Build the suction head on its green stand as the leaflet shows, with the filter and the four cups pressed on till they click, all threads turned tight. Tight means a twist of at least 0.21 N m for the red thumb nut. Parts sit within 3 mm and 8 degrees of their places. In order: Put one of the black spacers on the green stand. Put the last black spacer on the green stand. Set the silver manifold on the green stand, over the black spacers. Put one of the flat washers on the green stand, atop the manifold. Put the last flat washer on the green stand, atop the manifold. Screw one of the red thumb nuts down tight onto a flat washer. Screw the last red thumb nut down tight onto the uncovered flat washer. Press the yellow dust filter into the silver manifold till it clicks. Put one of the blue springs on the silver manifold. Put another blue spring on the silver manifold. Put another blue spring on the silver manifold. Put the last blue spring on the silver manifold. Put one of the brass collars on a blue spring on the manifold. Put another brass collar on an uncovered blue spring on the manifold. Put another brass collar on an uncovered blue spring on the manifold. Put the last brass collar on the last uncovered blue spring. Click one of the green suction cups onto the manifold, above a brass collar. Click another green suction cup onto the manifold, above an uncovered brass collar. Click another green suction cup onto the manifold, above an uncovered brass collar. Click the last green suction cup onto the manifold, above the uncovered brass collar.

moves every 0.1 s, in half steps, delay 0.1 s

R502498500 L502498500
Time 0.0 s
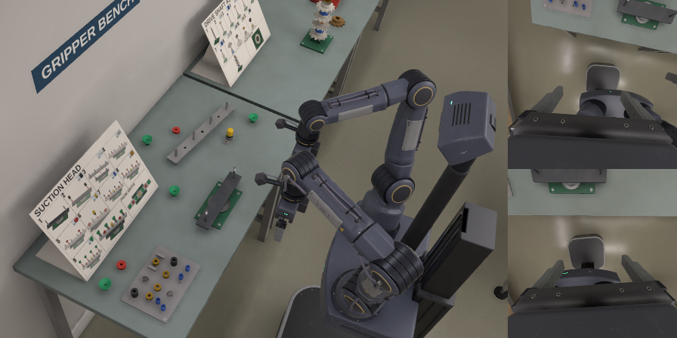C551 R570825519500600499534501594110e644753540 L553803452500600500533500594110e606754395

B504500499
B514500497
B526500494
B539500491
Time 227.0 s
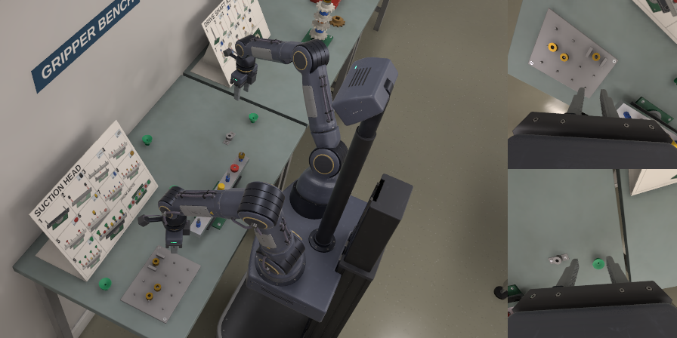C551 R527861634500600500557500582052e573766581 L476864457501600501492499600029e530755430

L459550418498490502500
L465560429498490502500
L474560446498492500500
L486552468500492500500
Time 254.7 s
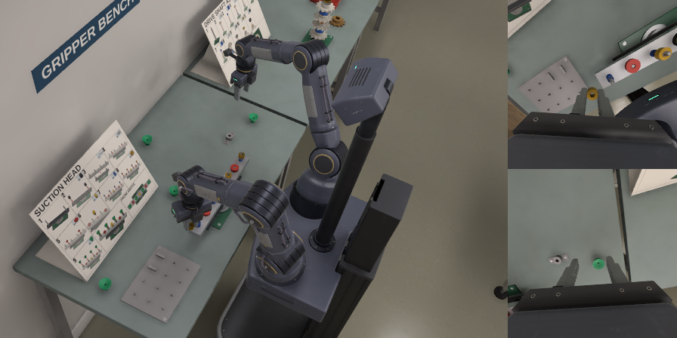C551 R527861634500600500557500582052e573766581 L491857481499600500587501549019e533754431

L517504525
L508502509
hold
hold
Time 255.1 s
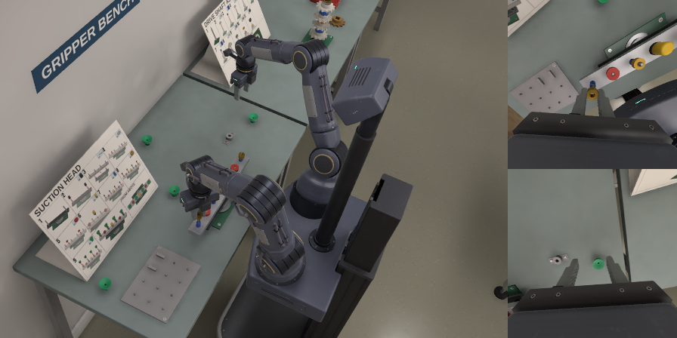C551 R527861634500600500557500582052e573766581 L495857488500600500587500549019e532754434

hold
hold
L501500496
hold
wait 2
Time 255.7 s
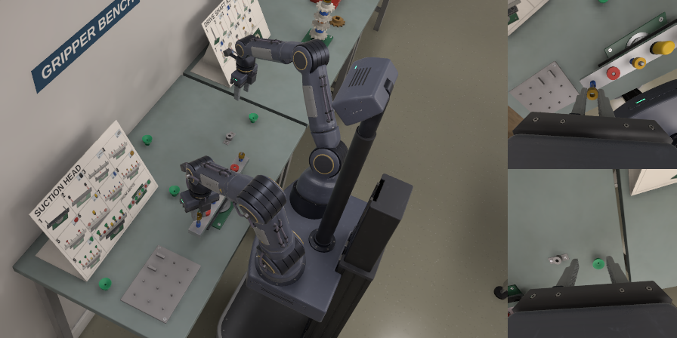C551 R527861634500600500557500582052e573766581 L495857487500600500587500549019e532754434

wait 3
L502502500
L502506500
L502508500
L502510498
L502510498
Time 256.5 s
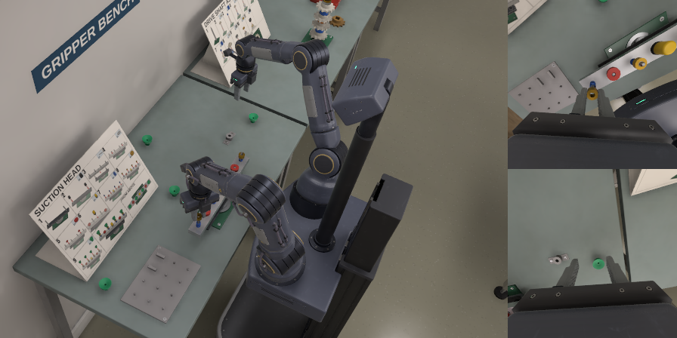C551 R527861634500600500557500582052e573766581 L495858488500600500587500549019e531754435

L502510498
L502510500
L502510500
L502510498
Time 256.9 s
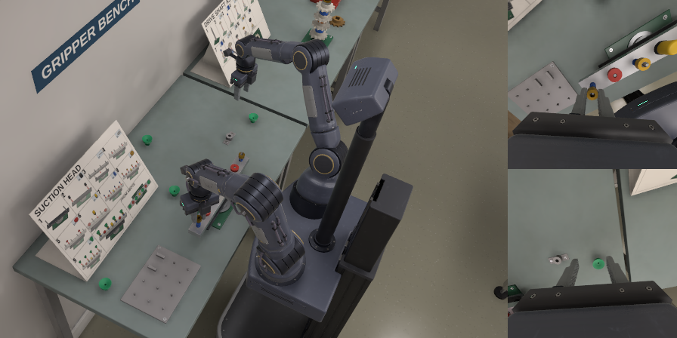C551 R527861634500600500557500582052e573766581 L495861488500600500587500549019e530754436

L502510498
L502510498
L502510498
L502506498
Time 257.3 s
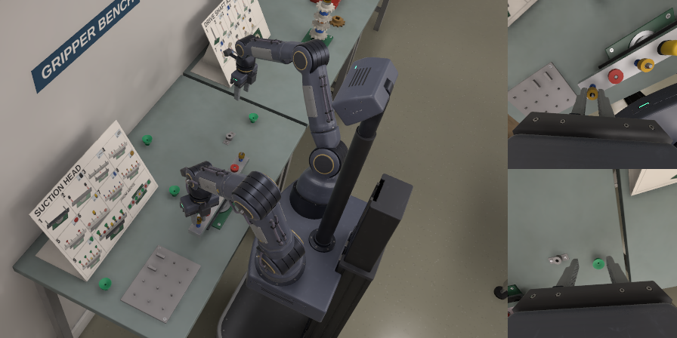C551 R527861634500600500557500582052e573766581 L495863488500600500587500549019e529755437

L502502500
L502498498
hold
hold
hold
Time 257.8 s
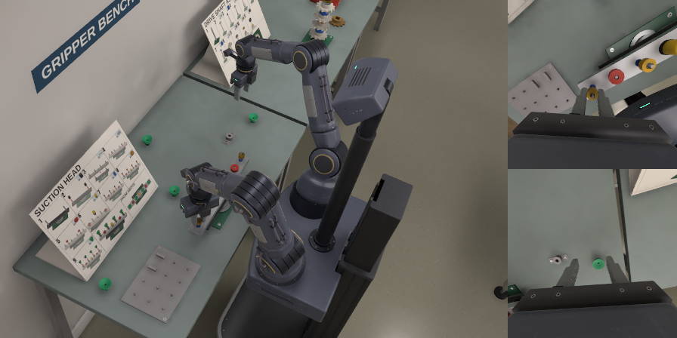C551 R527861634500600500557500582052e573766581 L495864487500600500587500549019e528755437

hold
hold
L500500500500500500533
hold
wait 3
